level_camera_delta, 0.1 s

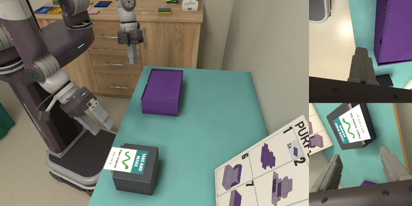R -174 450 415, 58 78 -24, -72 63 31, 70. L -110 446 781, 4 95 -31, 90 -17 -41, 0. Base. Camera 599, -3 66 75, 100 4 0

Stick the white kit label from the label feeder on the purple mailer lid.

R471509458493487477500 L500500499500500500500 B500500500
